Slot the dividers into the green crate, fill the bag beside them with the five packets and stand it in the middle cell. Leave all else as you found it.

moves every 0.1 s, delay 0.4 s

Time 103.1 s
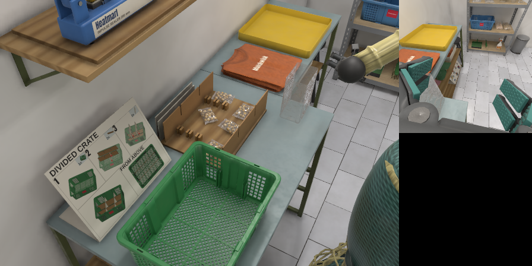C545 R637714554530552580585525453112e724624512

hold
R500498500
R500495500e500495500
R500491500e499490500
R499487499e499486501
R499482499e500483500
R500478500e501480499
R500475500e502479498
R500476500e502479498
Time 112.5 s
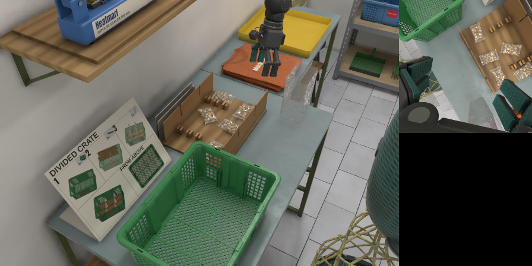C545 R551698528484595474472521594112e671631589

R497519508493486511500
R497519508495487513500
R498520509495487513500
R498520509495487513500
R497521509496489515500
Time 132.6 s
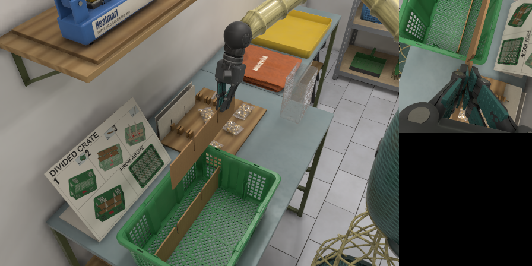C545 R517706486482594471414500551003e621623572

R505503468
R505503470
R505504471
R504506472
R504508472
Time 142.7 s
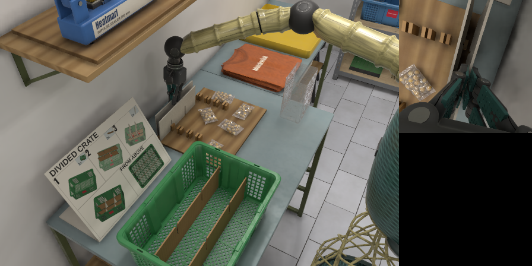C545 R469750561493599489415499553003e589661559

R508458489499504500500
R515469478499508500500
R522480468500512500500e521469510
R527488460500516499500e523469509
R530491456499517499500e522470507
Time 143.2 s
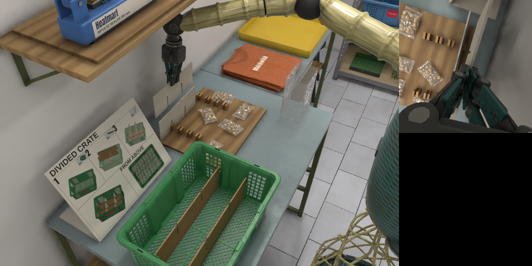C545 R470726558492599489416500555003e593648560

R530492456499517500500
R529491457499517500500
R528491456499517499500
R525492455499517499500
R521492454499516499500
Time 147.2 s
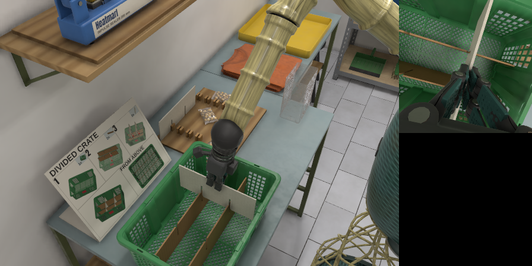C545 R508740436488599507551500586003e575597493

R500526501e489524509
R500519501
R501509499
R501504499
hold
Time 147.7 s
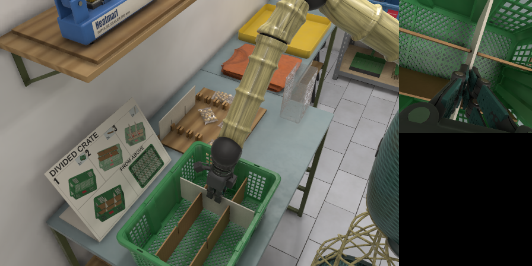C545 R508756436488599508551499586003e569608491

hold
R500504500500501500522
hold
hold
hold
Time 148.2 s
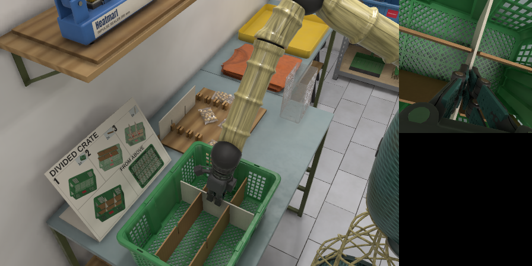C545 R508758436488599507551500586003e567611492

R500498500
hold
R500493500
R500481500
R500465500
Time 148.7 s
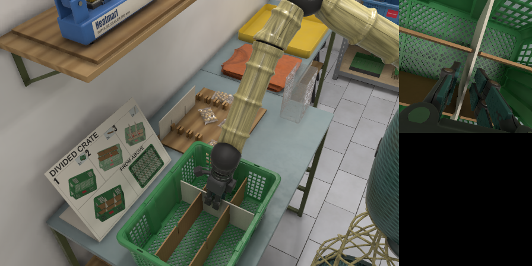C545 R508760436488599507551500586028e566612492

R501452500
R499452506500498500500
R495460518499495501500
R491473531499490503500
R489486541499485505500
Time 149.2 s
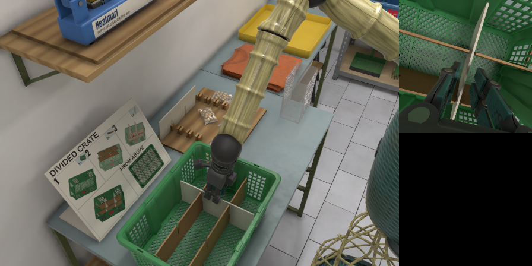C545 R508745436488599507552500586028e572604496

R488494547498482506500e518504546
R486496550498482506500e520509550
R485496551499482506500
R486496552499482506500
R486495552499482506500
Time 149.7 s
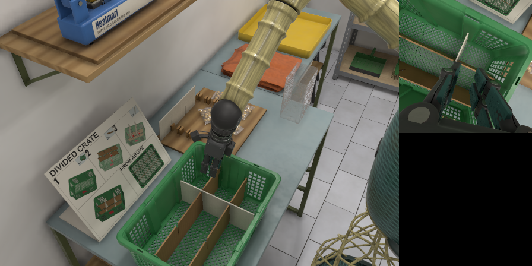C545 R503732453480598502531505595028e583600516

R486495551498482506500
R486496551498482506503
R486496551499482506500
R486496551499482507500
R486496551499481507500
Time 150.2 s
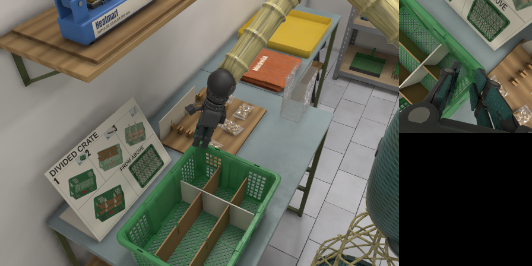C545 R496730481471595490497509600028e596611545

R487496551499481506500
R486496551498482506500
R486496551498482506500
R486496551499482507500
R486496550499482507503
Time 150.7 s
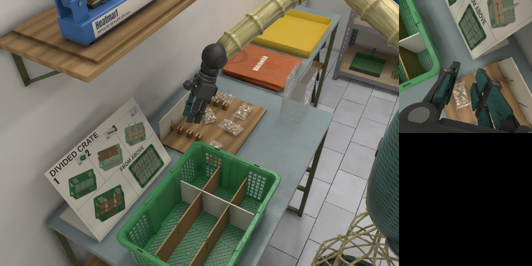C545 R489728507466591478465509593031e607627565

R487496550499482506500
R486496550499481506500
R486496550498481507500
R487497544498484506500
R490498535499487505500
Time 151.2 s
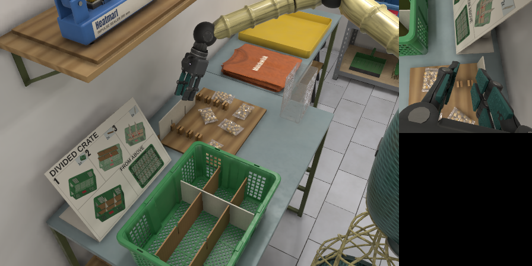C545 R481726538466586462432506573034e616652578

R493498521500492503500
R497498508501497501500
hold
hold
hold
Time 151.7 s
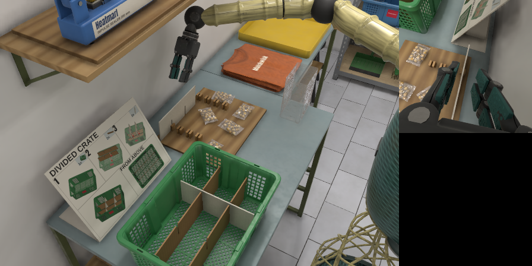C545 R475724560471582450415501552034e611664576

hold
R498512496500500500497
R496525492500500500496
R494539488500499500500
R493545487
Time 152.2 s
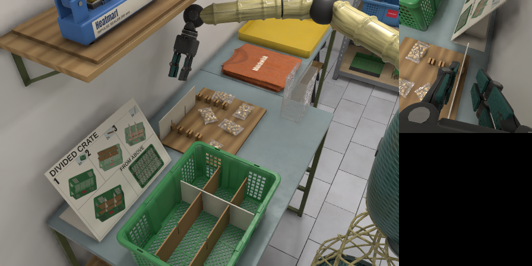C545 R475724560471582451414500552034e611664576

R495546488
R496540491
R498532495
R499527497500500500497
R499523499500500501497
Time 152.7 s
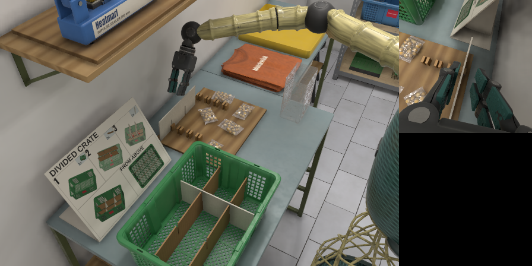C545 R472744554471582450414500550030e606675573

R500522499500500500497
R500513500
Re499499499
hold
hold
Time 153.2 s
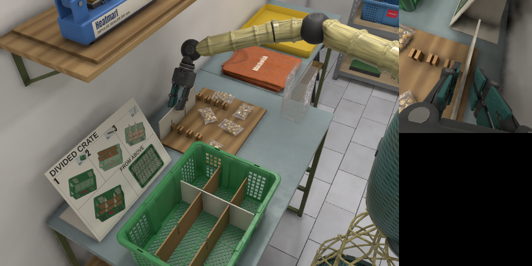C545 R471759553471582450414500550027e604683571

hold
R500500500501500500473
hold
R500499499
hold
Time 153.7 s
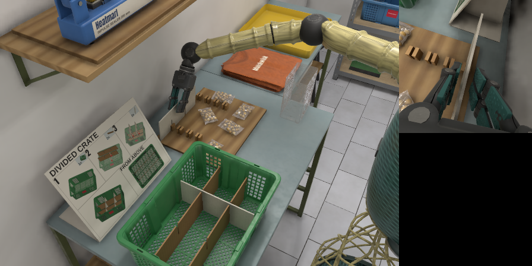C545 R471761553471582450414500550027e604683571

hold
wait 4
Re503511500
Re504519500
Re504519500
Re505518500
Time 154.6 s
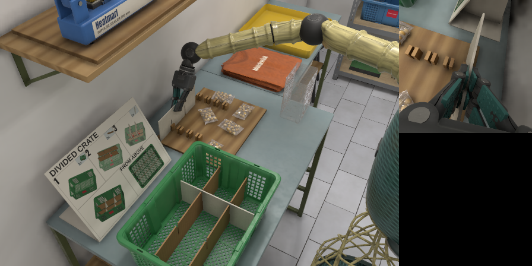C545 R471761553471582451414500550003e604683571

R500498499e504518499
R500487499
R500472499
R501460499
R501455499
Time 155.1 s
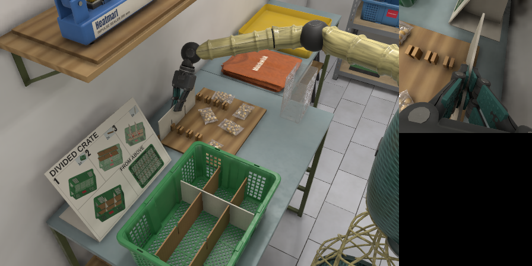C545 R471761553471582451414500550003e606692571

R500452500499500500500
R500451500
R500448499
R500445496
R502455482501503498500
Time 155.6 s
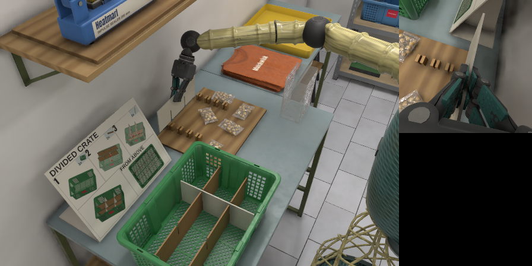C545 R472743553471582451414500551003e608683573

R504470464503507495500
R504484456504511494500
R504491458505514493500
R505495457505515492500
R506496453505516493500
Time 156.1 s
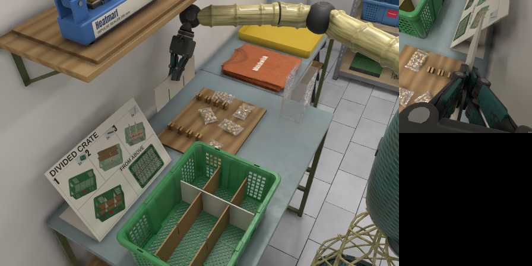C545 R472718550471583452415501552003e609672575

R506497449506516494500
R506496447506515495500e487475487
R505496446505515496500e484476484
R505497446505515497500e482475481
R506497448505515498500e480473478
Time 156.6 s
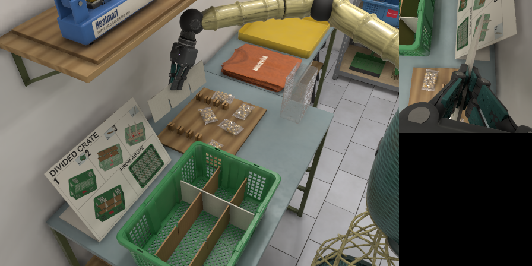C545 R475713523471591469434505575003e606655572

R507497447505515499500e480473476
R506496446505515500500e478475473
R506496447504515500500
R505496447504515501500
R506497447504515502500
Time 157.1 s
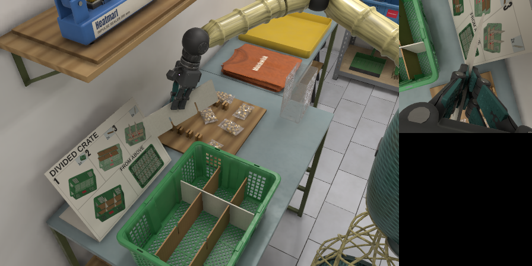C545 R478712494470595487458499591003e596641561

R506497446503516503500
R506497446502516504500
R506497448502515505500
R506498450501515506500e479487459
R506499452500516506500e480491460
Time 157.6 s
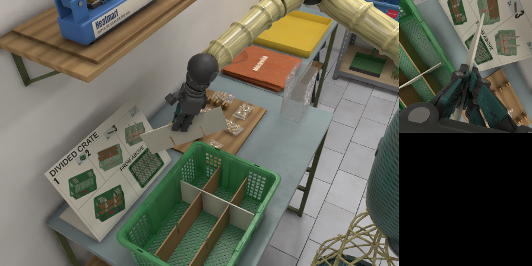C545 R481710465467594504486491599003e583628542

R505500456500515507500
R504501461500512506500
R504504467499510505500
R503504470499508504500
R503504471499507504500e488507477
